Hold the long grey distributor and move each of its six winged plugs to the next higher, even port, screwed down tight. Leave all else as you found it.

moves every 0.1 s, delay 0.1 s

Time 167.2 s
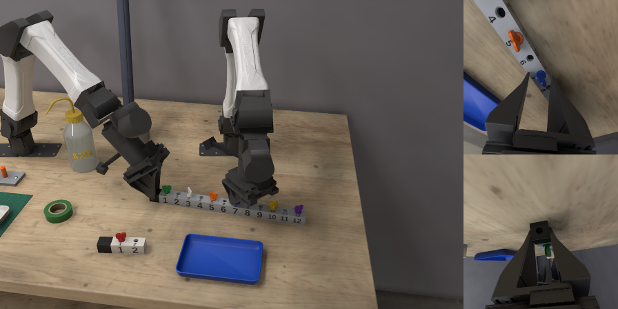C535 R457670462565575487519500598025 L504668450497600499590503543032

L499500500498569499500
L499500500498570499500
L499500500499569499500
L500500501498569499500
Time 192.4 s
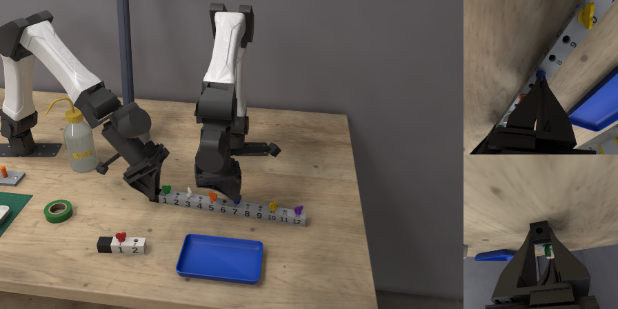C535 R457670462565575487520500598025 L503668450497600500524501403002

L499500498502432501500
L499500498501432501500
L500500498501431501500
L500500498501431501500
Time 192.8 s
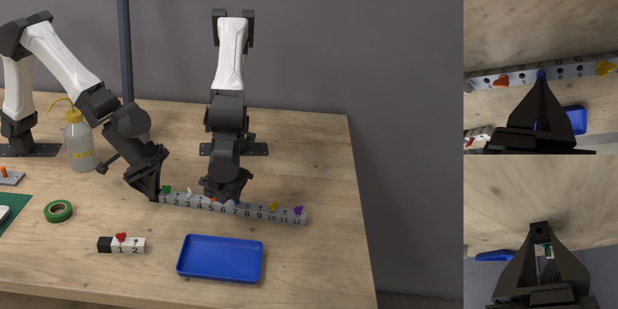C535 R457670462565575487520500598025 L503668449497600499594502467002

L501500498502432501500
L501500498502431501500
L501500499501431500500
L501500499501431500500
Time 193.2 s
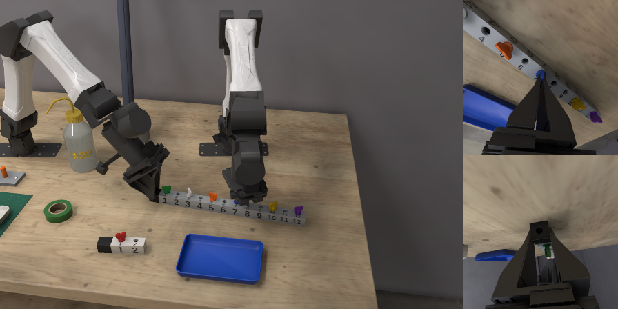C535 R457670462565575487520500598025 L504667449497600499585503552002

L501500500501432501500
L500500500502432501500
L499500500502436501500
L499500500501456501500
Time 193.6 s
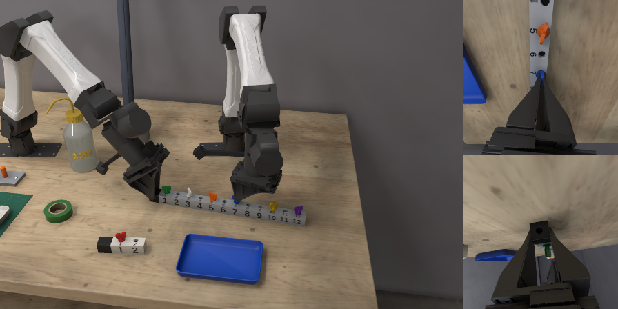C535 R457670462565575487520500598025 L504667449497600499515502599002

hold
L499501500500494500500
hold
hold
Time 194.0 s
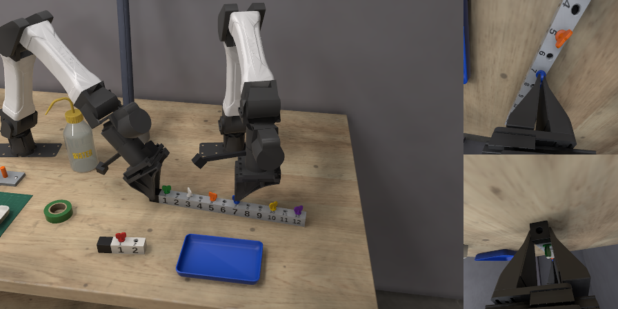C535 R457670462565575487520500598025 L504667449498600498497501600002

L500500500500525500530
L500500499499550500500
L500500500498566500500
L500500500498569500500
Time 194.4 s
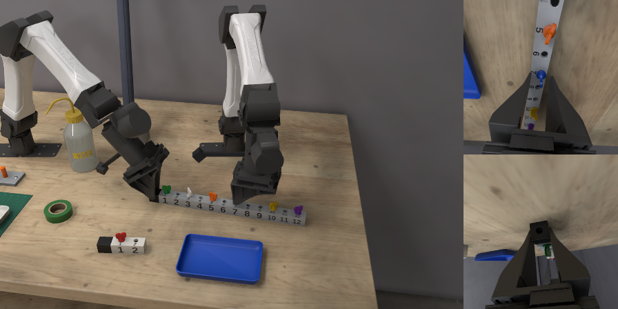C535 R457670462565575487520500598025 L504667449497600498545503589032

L499500500499569499500
L499501500499569499500
L499501500498569500500
L499501500498570500500
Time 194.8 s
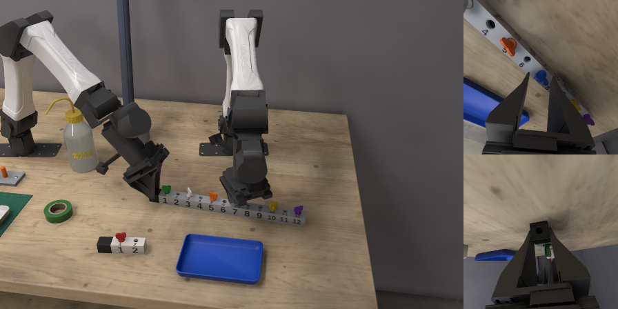C535 R457670462565575487520500598025 L503667449497600499598503521032

L499501501498570499500
L499501501499570499500
L499501501499569499500
L500500500498569500500
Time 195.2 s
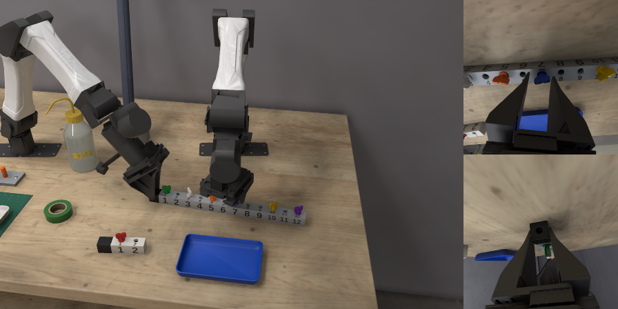C535 R457670462565575487520500598025 L503668449497600500577502436032

L501500500498569500500
L501500500498565500500
L501500499498544500500
L500500499499521500500
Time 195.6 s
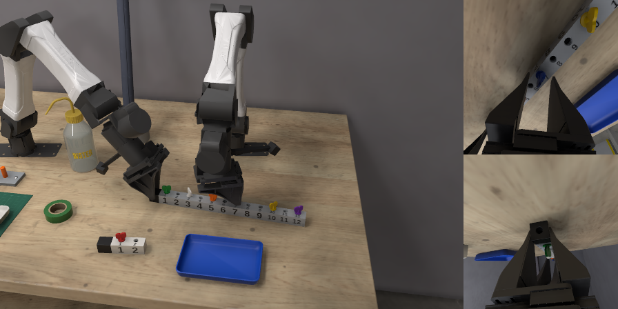C535 R457670462565575487520500598025 L503668450497600500508500400032

hold
hold
L500500500500500500468
hold
